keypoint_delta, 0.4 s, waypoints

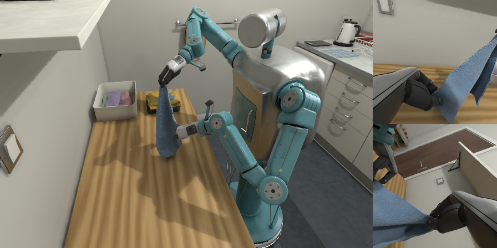R -100 417 922, -58 81 -9, -39 -37 -84, 0, tips 19 40 125, 21 54 126, 4 44 125. L -21 582 790, -23 68 70, 92 -7 38, 0, tips 16 -38 125, 21 -51 126, 4 -51 125. Base. Camera 772, 0 56 83, 100 0 0

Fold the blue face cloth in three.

R480506508526515504519515508t503542476i497470484m502488492 L487459496511537461502533460t505457475i497528484m501514492 B500500500
